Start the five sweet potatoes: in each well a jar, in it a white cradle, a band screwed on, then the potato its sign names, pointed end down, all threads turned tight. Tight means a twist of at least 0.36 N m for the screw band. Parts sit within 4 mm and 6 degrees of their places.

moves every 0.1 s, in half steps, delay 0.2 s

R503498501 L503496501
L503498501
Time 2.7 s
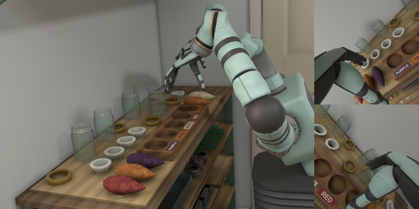C517 R525570600500600500404500529081t513490603i518589604m503590605e568554660 L515568519500600501596500471081t513510603i518411604m503410605e558572460

R501498502
Re496500505 Le498496496
R504498503e497496506 L503498501e499492494
R505498502e497494506 Le500488491
Re495494507 Le501488490
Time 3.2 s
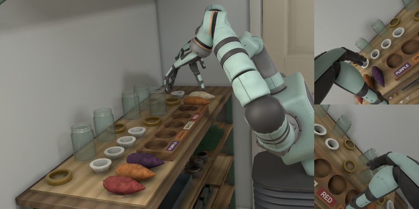C517 R525570600500600500404500529081t513490603i518589604m503590605e568553660 L515569519500600501596500471081t513510603i518411604m503410605e558572459

R501500502e495492507 L503500501e501486488
Re495492507 Le502484487
Re497490506 L503500501e504482486
Re499488507 Le504480486
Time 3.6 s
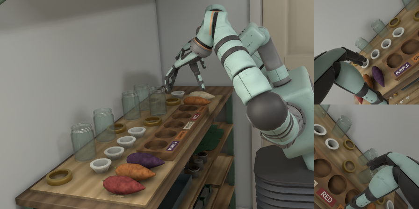C517 R525571600500600500404500529081t513490603i518589604m503590605e567551662 L515569519500600501596500471081t513510603i518411604m503410605e559569456

Re499486507 Le507478487
Re501486506 Le509474486
Re501484506 Le511474487
R501500502e503484505 Le511474487
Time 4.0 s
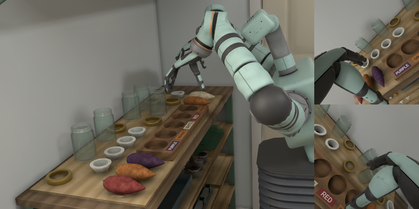C517 R525571600500600500404500529081t513490603i518589604m503590605e568547663 L515569519500600501596500471081t513510603i518411604m503410605e560564453

Re503486505 Le509474488
Re505484504 Le512470489
Re505484504 Le515468490
Re506484503 Le513470491
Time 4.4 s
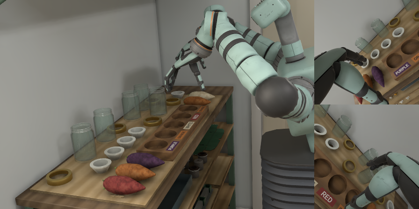C517 R525571600500600500404500529081t513490603i518589604m503590605e569542664 L515569519500600501596500471081t513510603i518411604m503410605e563558450

R505498502e505486502 Le511470492
Re505486502 Le513468491
Re507484501 L504496500e514466492
Re507486501 Le512470493
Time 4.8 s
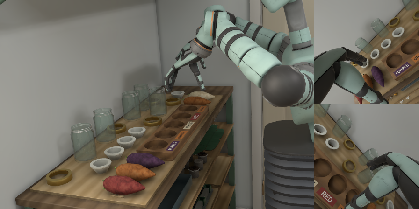C517 R525571600500600500404500529081t513490603i518589604m503590605e571538664 L515569519500600501596500471081t513510603i518411604m503410605e566551448

Re504488500 Le508474493
Re506486499 Le506474494
Re507484501 Le504478495
R504496503e506488499 L504496500e500486496
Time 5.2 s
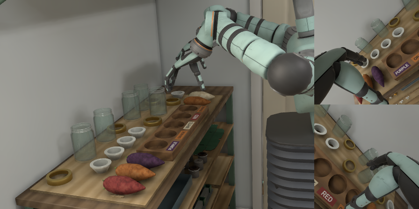C517 R525571600500600500404500529081t513490603i518589604m503590605e572534664 L515569519500600501596500471081t513510603i518411604m503410605e568545447

Re506488499 Le498490496
Re506488499 Le496494497
R503498501
Re502494499 Le497500499
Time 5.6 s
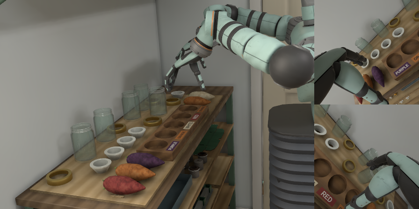C517 R525570600500600500404500529081t513490603i518589604m503590605e574531664 L515569519500600501596500471081t513510603i518411604m503410605e568542446

L503496501
R503492501e502494499 L503492501e500496500
Re501496497
hold
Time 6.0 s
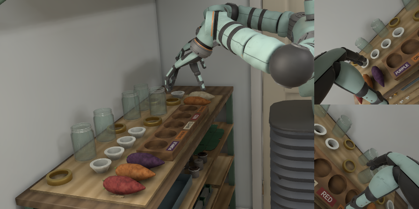C517 R525571600500600500404500529081t513490603i518589604m503590605e574530664 L515569519500600501596500471081t513510603i518411604m503410605e568541446

hold
hold
hold
hold
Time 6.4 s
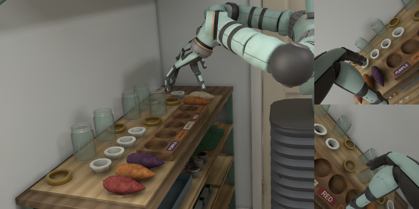C517 R525571600500600500404500529081t513490603i518589604m503590605e574530664 L515569519500600501596500471081t513510603i518411604m503410605e568541446

R503496501498500501500
R508498498495502498500
R512502493488504495500e500502500
R514506488482506492500e502502504
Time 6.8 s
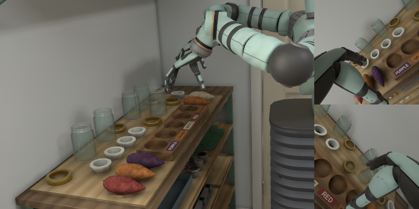C517 R525571600500600498405501530081t513490603i518589604m503590605e574530664 L515569519500600501596500471081t513510603i518411604m503410605e569541446

R517508482475508488500e502504504
R523508476468512483500e503506505
R529508470463516477500e502514508
R535506463456520474500e504514512
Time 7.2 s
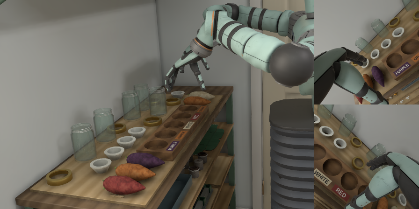C517 R529573595509598480407516535081t513490603i518589604m503590605e575531665 L515569519500600501596500471081t513510603i518411604m503410605e569541446

R538502457449526469500e506510511
R542492452445532461500e507510512
R543482449440536453500e508512514
R544472447436544444500e510516518
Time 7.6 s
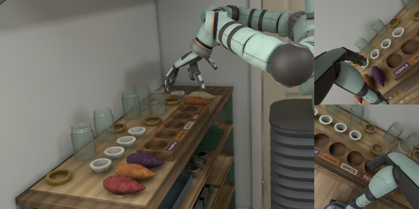C517 R537573584523579444423550539081t513490603i518589604m503590605e576533668 L515569519500600501596500471081t513510603i518411604m503410605e569541446

R539456447434550436500e510518518
R532442451431556426500e510522519
R523428458431560414500e514520522
R510416467432562403500e511520517
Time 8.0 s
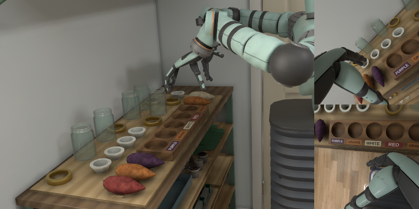C517 R545564571520529407471593523081t513490603i518589604m503590605e578537672 L515569519500600501596500471081t513510603i518411604m503410605e569541446

R495410478433562393500e512524518
R477408492433562384500e516522521
R461410508432560375500e514520517
R448420521431558369500e514526517
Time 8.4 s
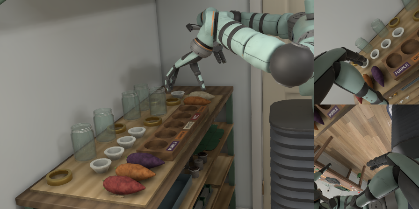C517 R542543566474481405547583470081t513490603i518589604m503590605e581540676 L515569519500600501596500471081t513510603i518411604m503410605e569541446

R431432540428556366500e518524520
R413446563424560373500
R401470585425566386500
R402496605431568401500
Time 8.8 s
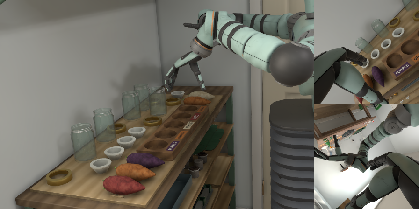C517 R525529575420493440561489421081t513490603i518589604m503590605e585543680 L515568519500600501596500471081t513510603i518411604m503410605e569541446

R413522617437570409500
R433544620444568414500e521528518
R457564619449566418500e520528516
R478576614455564422500e523524517
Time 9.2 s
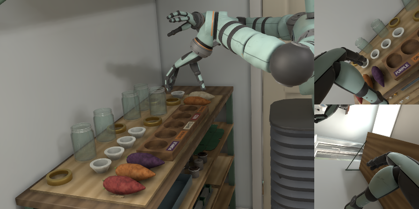C517 R505535600410538478488431429081t513490603i518589604m503590605e590549684 L515569519500600501596500471081t513510603i518411604m503410605e569541446

R499582607460562426500e521520514
R518584597466558432500e520518512
R533580587473554437500e517516511
R542572577480548442500e516512509
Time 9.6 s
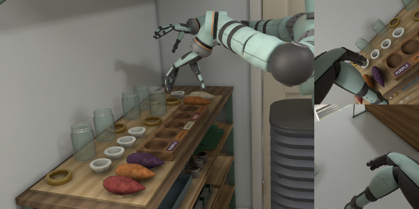C517 R504555624438578495426439472081t513490603i518589604m503590605e595554688 L515569519500600501596500471081t513510603i518411604m503410605e569541446

R549564569486544449500e516510509
R553554560490540453500e514508509
R552544549494534460500e509508504
R550534541497528465500e510508506
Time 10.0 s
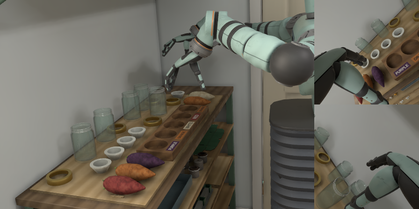C517 R515570639472596498404472507081t513490603i518589604m503590605e599556690 L515569519500600501596500471081t513510603i518411604m503410605e569541446

R544526535498522471500e509506504
R539520529501518477500e505506502
R531514524502514483500e505502502
R523510517502510487500e504502503
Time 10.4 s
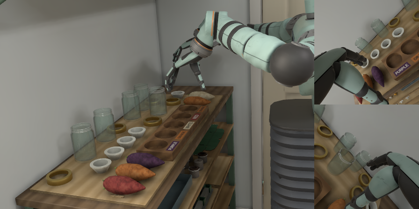C517 R525577647494600499403494524081t513490603i518589604m503590605e602558691 L515568519500600501596500471081t513510603i518411604m503410605e569541446

R515504510501506493500e500502500
hold
hold
R503496501502500499500
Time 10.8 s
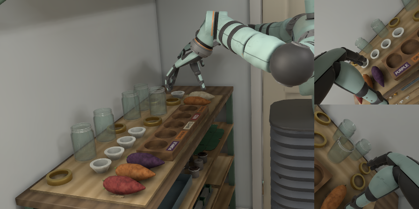C517 R528579649500600500404500529081t513490603i518589604m503590605e603558692 L515569519500600501596500471081t513510603i518411604m503410605e569541446

hold
B501501500
R502498499 B506508497
B515520493
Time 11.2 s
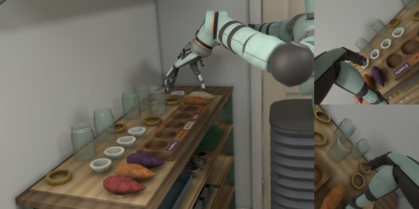C517 R528579649500600500404500529081t513490603i518589604m503590605e602558692 L515568519500600501596500471081t513510603i518411604m503410605e568541446

B524531490
B530539488
B532542487
B530540487
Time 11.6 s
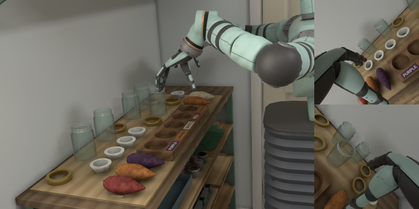C517 R519579644500600500405500532081t513490603i518589604m503590605e593558683 L502568514500600500595500468081t513510603i518411604m503410605e553541439

B525533489
B517521493
B507509497
hold
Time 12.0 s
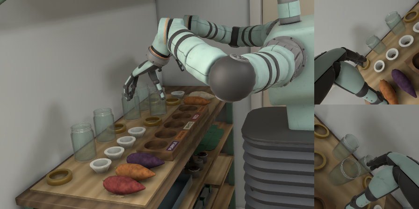C517 R504579635501600501406500535081t513490603i518589604m503590605e583558675 L484569506501600501594500465081t513510603i518411604m503410605e534541431

R512496505498500501500
hold
hold
hold
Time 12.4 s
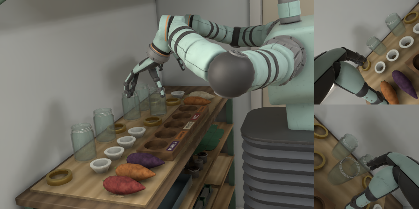C517 R507579637500600500406500535081t513490603i518589604m503590605e583558674 L486568508499600500594501465081t513510603i518411604m503410605e534541431

hold
hold
hold
hold
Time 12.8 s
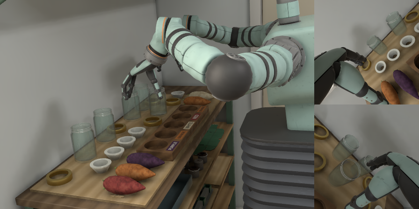C517 R505579636500600500406500535081t513490603i518589604m503590605e582558674 L484569507500600501594500465081t513510603i518411604m503410605e533541431

R490500507500496500500 L492508502
R475504516500492500500t500502501i500498501m500497500 L477522503t500498501i500502501m500503500
R454508529500488500500t500505501i500497501m500498500 L458540507t500495501i500503501m500502500
R440510541500484500500t500502501i500498501m500498500 L446554509t500498501i500502501m500502500
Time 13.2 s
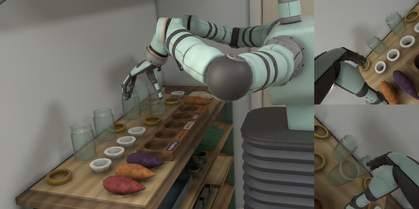C517 R503579638500600500405500532081t513490603i518589604m503589605e582559674 L482571508500600501594500465081t513510603i518411604m503411605e531544432

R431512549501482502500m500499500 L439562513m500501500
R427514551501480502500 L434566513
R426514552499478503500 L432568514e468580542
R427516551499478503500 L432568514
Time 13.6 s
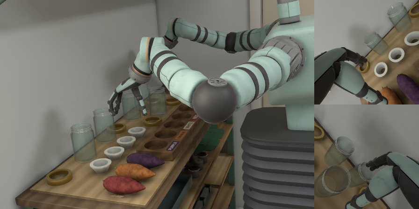C517 R488583648501600500402501519081t513492604i518586605m503587605e576564670 L468585510501600501594499465081t513508604i518414605m503413605e524558438

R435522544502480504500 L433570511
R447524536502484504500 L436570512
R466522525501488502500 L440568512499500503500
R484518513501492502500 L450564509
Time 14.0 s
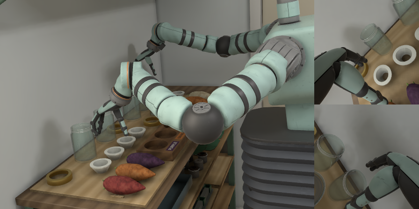C517 R473588658501600499400501504081t513492604i518586605m503587605e567565663 L453601513501600501594499465081t513508604i518414605m503413605e519572447

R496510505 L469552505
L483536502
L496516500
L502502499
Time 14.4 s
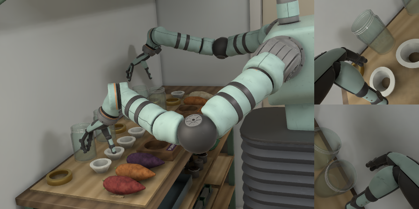C517 R471591660500600500400500501081t513492604i518586605m503587605e565566661 L445613515500600500594500465081t513508604i518414605m503413605e518579453

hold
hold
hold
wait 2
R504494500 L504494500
